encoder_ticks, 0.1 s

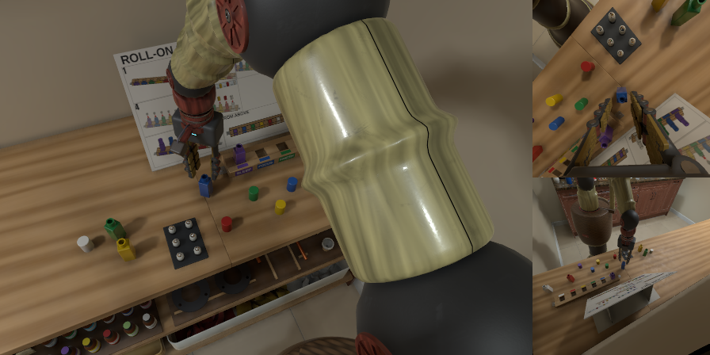R joints -46 23 32 84 1 41 43, 447 436 106, -1 1 -100, -3 100 1, 38. Torso joints 302. Base. Camera 11 172 796, 55 14 -82, 33 -94 6
1525,2309,2413,3006,2059,2509,2542,38,302,0,0,2048

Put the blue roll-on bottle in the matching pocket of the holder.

1525,2314,2414,3003,2060,2506,2541,38,302,0,0,2048
